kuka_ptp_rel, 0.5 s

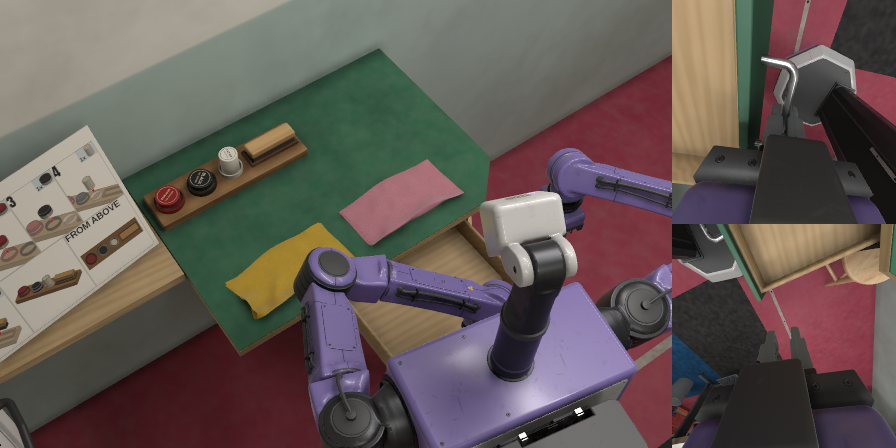R joints 105 89 71 133 -58 -106 -12, 361 -319 895, 0 0 -100, 100 0 0, 21. L joints 86 -9 66 104 -78 -82 61, 244 -112 750, 2 0 -100, -98 -20 -2, 10. Torso joints 702. Base. Camera -371 440 2368, 53 -21 -82, -40 -92 -2

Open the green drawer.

R: PTP_REL {A1 -0.10, A2 -3.82, A3 -0.09, A4 -1.89, A5 0.11, A6 0.83, A7 0.85}
L: PTP_REL {A1 2.54, A2 1.28, A3 1.08, A4 2.57, A5 1.21, A6 -0.70, A7 1.29}
L: GRIP(34.9)
